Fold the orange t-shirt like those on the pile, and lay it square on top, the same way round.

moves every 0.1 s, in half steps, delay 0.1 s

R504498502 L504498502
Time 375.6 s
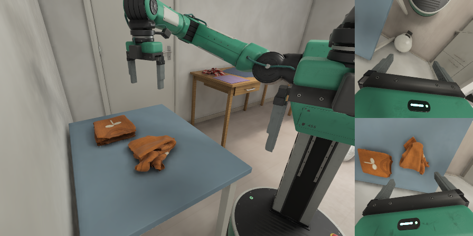C526 R475544394501600500582499442110e513501478 L546543300500600500582501442110e634503269

R504498500 L504498500
R504498496 L506498496 B500499499
R506498492 L508498493 B499498498
R507498490 L509498491 B499496498
R509498487500498500500 L512498490500498500500 B498495498
R511496483 L516498486 B498494497
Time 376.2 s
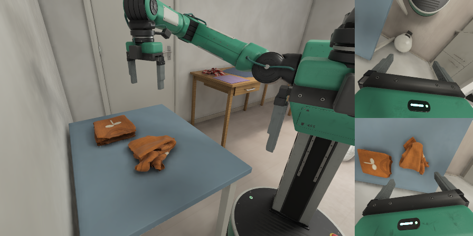C526 R475544394501600500581499442110e512501478 L547543300500600500581501442110e634503269

R513498479500498500500 L520500483500498500500 B498493495
R515496474499498502500 L522498479 B498492495
R514498471499498502500 L521498477500498500500 B497491494
R515498470500496500500 L523498476500496500500 B496490494
R517498466 L528498476 B496490493
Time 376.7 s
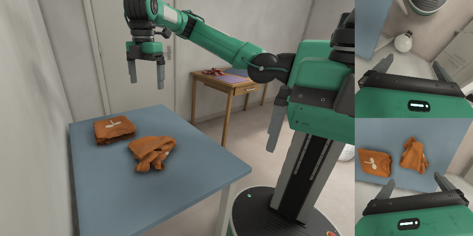C526 R475544394501600500581499442110e510496480 L546543300500600501581501442110e634504269

R518498464500498500500 L530498472500498500500 B496489493
R521498459498496499500 L530498468500496500500 B496488492
R521498459 L531498466 B496487492
R522498457500496500500 L532498467500496500500 B496486491
R522496455499496502500 L534498463 B496485491
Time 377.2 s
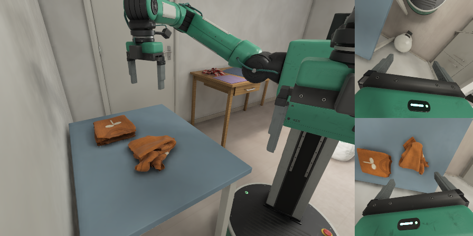C526 R475544393501600500582499442110e507489481 L547543300500600500582501442110e635505270

R524498452499496502500 L537498463500496500500 B495485491
R524498452500496500500 L537498463500496500500 B495485491
R525498450500496500500 L538498461500496500500 B495484490
R524498447498496499500 L538498461500496500500 B495484490
R523498449498496499500 L536498460500496500500e539502484 B494484490
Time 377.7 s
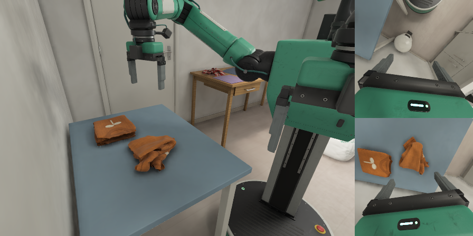C526 R475544393501600500582500442110e503480481 L547543300499600501582501442110e635506272

R525498450498496499500 L539498459500496500500e541500485 B494484489
R526496448499496502500 L540498460500496500500 B495483489
R524496447499496502500 L539498459500496500500 B495483490
R524498447500496500500 L537500458500496500500 B495484490
R525500450498496499500 L536500460500496500500 B494484490
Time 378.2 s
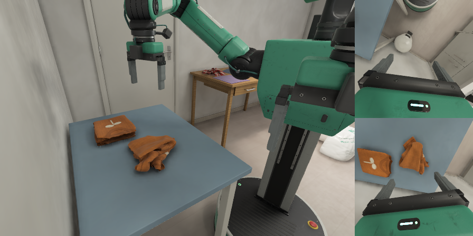C526 R475544393500600500582500442110e500474482 L547543300499600501582501442110e636507276

R525498450500496500500 L538498461500496500500 B495484490
R523498454500496500500 L537496463498496499500 B495485490
R522498453500496500500 L535498462498496499500 B495485490
R522498453498496499500 L534500463500496500500 B495485491
R522498455498496499500 L533498465500496500500 B496486492
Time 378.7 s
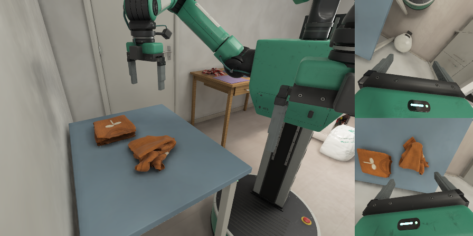C526 R475544394501600500581499442110e497469482 L547543300500600500581500442110e636509280

R521498459500496500500 L530498468500496500500 B496487492
R520498461499496502500 L529500470e530498495 B496488492
R518498464 L528500471500498500500e525502495 B496489493
R518498469500498500500 L526496475500498500500e522502496 B496489493
R515498470500498500500 L524498474500496500500e521506495 B496490494
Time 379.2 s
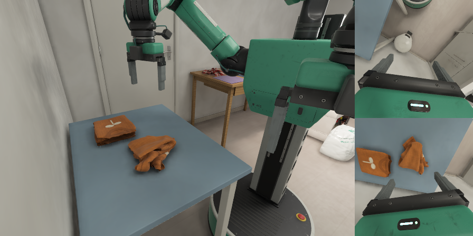C526 R475544393501600500582499442110e496467481 L547543300500600500581501442110e637509284

R513498473500496500500 L520498479 B497491494
R513498475 L519498480500498500500 B498492495
R511500479 L517498484 B498493496
R509500482 L513498487 B498494496
R509498487498498499500 L513498491500498500500 B498495497
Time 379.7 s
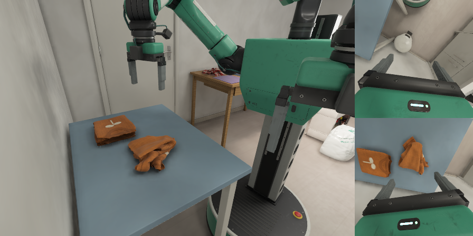C526 R475544393501600500582499442110e494465481 L547543300500600501582501442110e637511287

R507496490 L510498494 B499496498
R504498496 L506498496
R504498497 L504498497 B500499499
hold
hold
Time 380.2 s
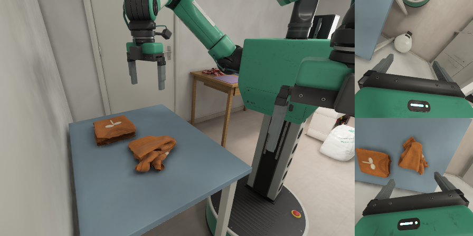C526 R475544393501600499582499442110e494465482 L547543300500600501582501442110e637511288

hold
B499496498
B496486492
B491473483
B487459475
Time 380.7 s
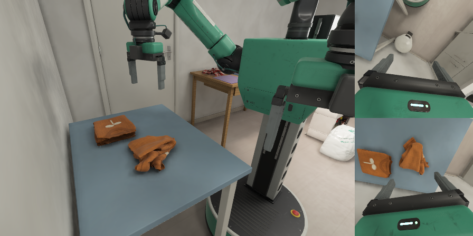C526 R474544396501600500581499441110e493465485 L545544301499600501581501441110e635511290

B484449469
B482444466
B482445466
B483449469
B486457473
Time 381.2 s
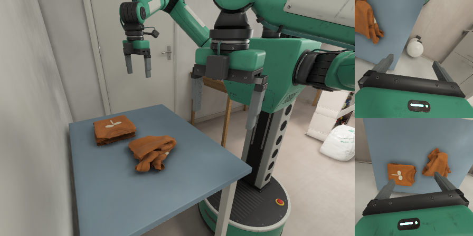C526 R458544440501600499574498433110e488465525 L518543338500600500574500433110e607511315

R504498496 B490469480
B494483488
hold
hold
hold
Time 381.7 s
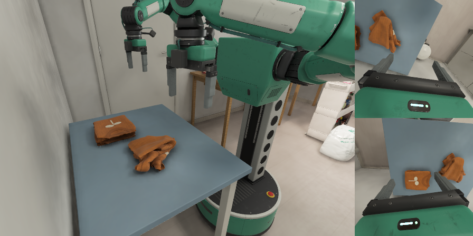C526 R453544464501600499570498428110e488465546 L506543359500600500570500428110e593511330

hold
hold
hold
hold
hold
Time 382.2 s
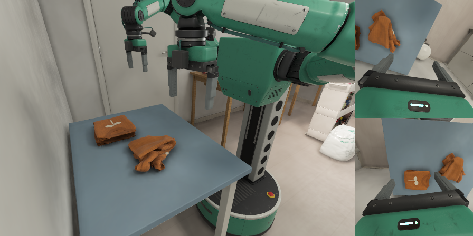C526 R453544463501600499570498428110e488465546 L506543358500600501570501428110e593511329

hold
hold
hold
R499496506
R496494512499504502500
R495490520496506503500
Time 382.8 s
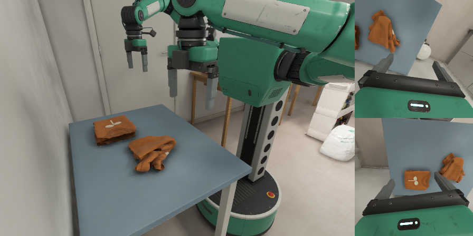C526 R453544463501600499570499428110e488465547 L507543358500600501570501428110e593511329

R491486527496508503500
R487484534496510504500
R486484542496512504500
R485482548495514506500
R484480555493516505500e520502548
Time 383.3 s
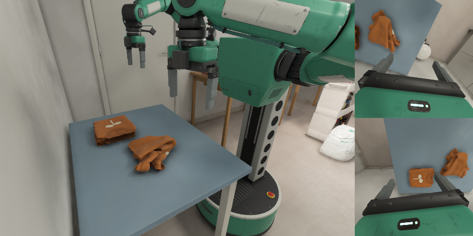C526 R450541471498600496564498423110e490466555 L507543358500600501570501428110e593511329

R484480559491518504500
R486482564490520506500
R486484567488520505500
R490486569487520504500
R493490568485522504500e528526573
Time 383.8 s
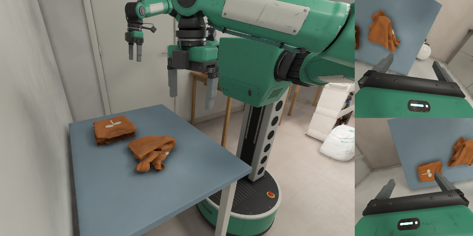C526 R445537486492599488550493414110e497468573 L507543358500600501570501428110e593511329

R498496566483522503500
R501500561483522503500
R505506556481520502500
R507512548479518501500
R512518538477518497500
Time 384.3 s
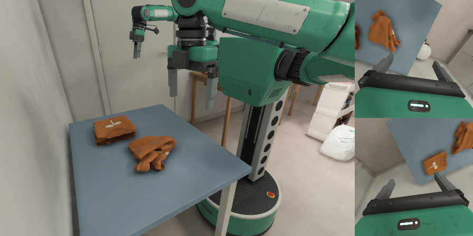C526 R444536503486595474532480408110e505480594 L507543358500600501570501428110e593511329

R517522524475516496500
R521524513475512496500
R520526501476508495500
R512534499477506493500
R500546500479502489500e485608521
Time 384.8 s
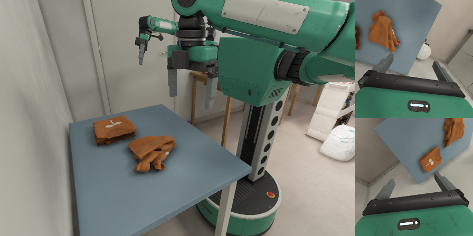C526 R448543509484588454519457412110e509504610 L507543358500600501570501428110e593511329

R494556495480496486500e475614510
R495562479483490485500e462612495
R505562460487486487500e454614481
R512560441488482487500e445612463
R518554424490480488500e438602449
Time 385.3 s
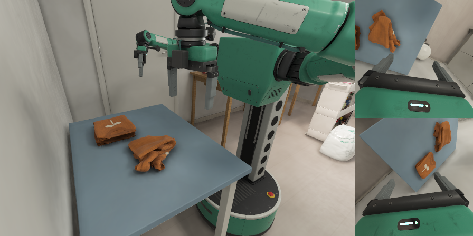C526 R447558504498579439518441422110e502532611 L506543358500600501570501428110e593511329

R524544407491474491500e432590435
R531538399495472493500e430580422
R539530392496468494500e427560409
R546522387499466497500e428542403
R550516387501466503500e431526398
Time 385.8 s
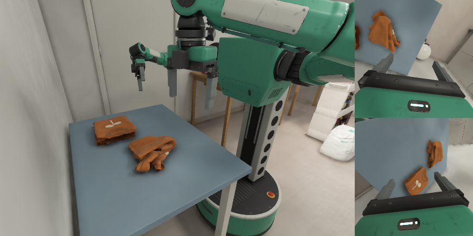C526 R454570479520575436530434432110e484554594 L506543358500600501570500428110e593511329

R558510390504464506500e433512392
R561506396507464508500e438500388
R562502404510464512500e444486389
R561502410511466514500e450472390
R561500419512468517500e458464392
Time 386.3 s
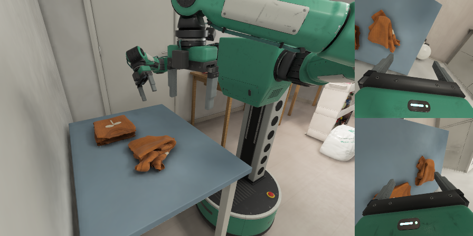C526 R469573450535579450555439443110e467556565 L506543358500600501570501428110e593511329

R558500429513468518500e465456395
R554500438514470521500e473448399
R549500446514472521500e481446405
R545500455516474522500e488444409
R537502463515478523500e493446420
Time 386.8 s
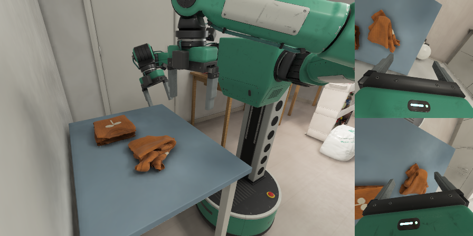C526 R483574431532590471579458456110e459543538 L507543358500600501570501428110e593511329

R531502469513480522500e499444426 Le495502502
R525502477514482521500e503448432
R521500481514484521500e506446438
R515498483512486520500e508450448
R511498488509488518500e510458454
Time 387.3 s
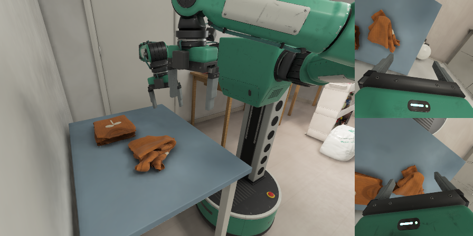C526 R491575423516598490593481468110e458528519 L507543358500600501570501428110e593511329

R509500491508490515500e509466464
R507498495507492513500e510470467
R504498496507494513500e508474475
R501498498504494509500
R503498499502496505500
